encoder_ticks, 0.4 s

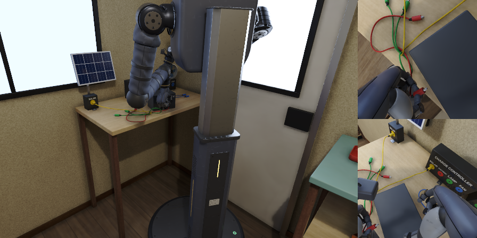R joints 56 -3 -55 53 60 -80 -1, 535 89 935, -49 -8 -87, 56 74 -38, 51, tips 15 2 125, 15 91 126, 6 43 74, -10 40 66, -22 39 59. L joints 5 12 -32 107 15 -103 142, 396 76 838, 18 -61 -77, 23 -74 64, 0, tips 18 -37 105, 18 -57 109, 7 -45 63, -11 -42 56, -22 -42 51. Torso joints 816. Base. Camera -851 361 1319, 88 -25 -40, -25 -97 3
2680,2009,1418,2646,2730,1143,2041,51,15,2,125,15,91,126,6,43,74,-10,40,66,-22,39,59,2110,2184,1688,3265,2223,874,3663,0,18,-37,105,18,-57,109,7,-45,63,-11,-42,56,-22,-42,51,816,0,0,2048

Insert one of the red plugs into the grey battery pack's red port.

2680,2008,1418,2644,2730,1143,2040,51,15,2,124,15,91,126,6,43,74,-10,40,65,-21,39,60,2169,2196,1677,3212,2309,835,3664,0,22,-62,86,26,-28,85,7,-45,63,-11,-43,55,-22,-42,51,815,0,0,2048
